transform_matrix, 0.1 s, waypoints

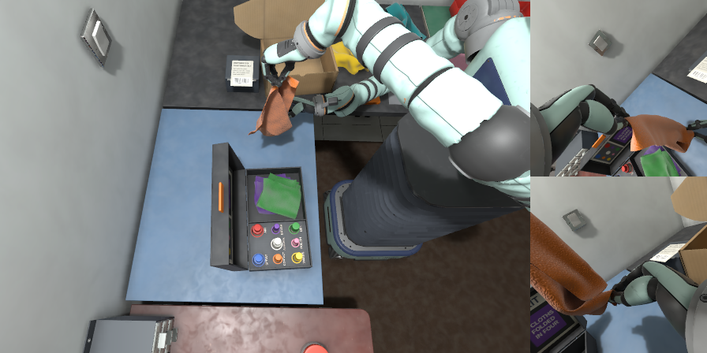R 541 -112 141, 71 66 -23, 69 -73 2, 0, tips 13 35 105, 18 41 105, 4 39 106. L 562 -53 381, 0 0 -100, -100 6 0, 0, tips 12 -34 104, 19 -40 105, 4 -34 103. Base. Camera 601 379 870, -2 -39 -92, -100 1 2
right matrix: 0.150 0.686 0.712 0.541 0.172 -0.728 0.664 -0.112 0.974 0.023 -0.227 0.141; gripper: 0.000; thumb: 0.013 0.035 0.105; index: 0.018 0.041 0.105; middle: 0.004 0.039 0.106
left matrix: -0.058 -0.998 0.002 0.562 -0.998 0.058 0.003 -0.053 -0.003 -0.002 -1.000 0.381; gripper: 0.000; thumb: 0.012 -0.034 0.104; index: 0.019 -0.040 0.105; middle: 0.004 -0.034 0.103
base: 0.000 0.000 0.000

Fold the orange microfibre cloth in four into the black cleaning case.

right matrix: 0.169 0.822 0.544 0.535 0.474 -0.552 0.686 -0.139 0.864 0.142 -0.483 0.168; thumb: 0.016 0.063 0.093; index: 0.016 0.023 0.096; middle: 0.004 0.031 0.101
left matrix: -0.208 -0.978 -0.001 0.551 -0.978 0.208 0.004 -0.027 -0.003 0.002 -1.000 0.353; thumb: 0.015 -0.056 0.093; index: 0.016 -0.024 0.097; middle: 0.004 -0.030 0.101
